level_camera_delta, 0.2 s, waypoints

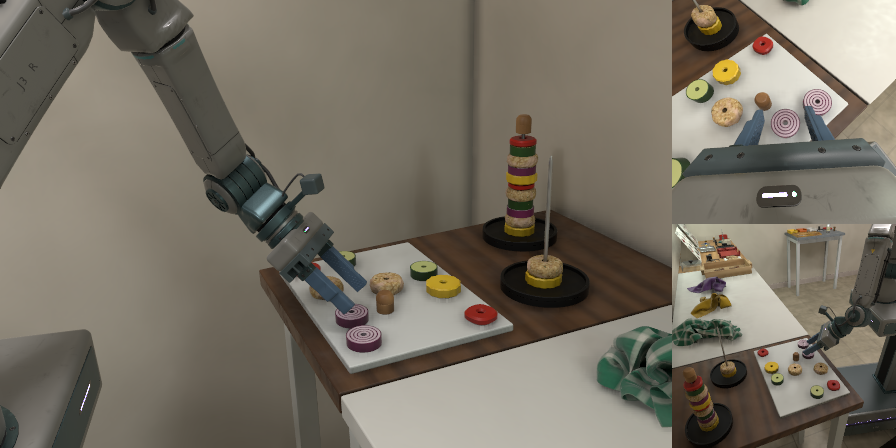R -6 437 851, 68 70 -21, -29 0 -96, 58. Camera 494, -2 36 93, 100 6 0

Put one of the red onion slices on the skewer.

R500520500500500500500
